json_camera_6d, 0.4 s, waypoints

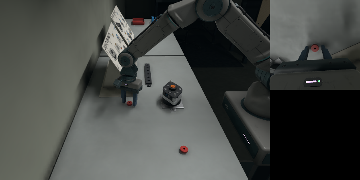R -26 55 911, 0 84 54, -91 -23 36, 45. Camera 563, -1 -84 -55
{"arm": {"position": [-0.026, 0.055, 0.911], "rotation": [-0.424, 0.490, -0.762, -0.906, -0.225, 0.359], "gripper": 0.045}}

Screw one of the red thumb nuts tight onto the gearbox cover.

{"arm": {"position": [-0.026, 0.056, 0.912], "rotation": [-0.424, 0.490, -0.762, -0.906, -0.226, 0.359], "gripper": 0.005}}
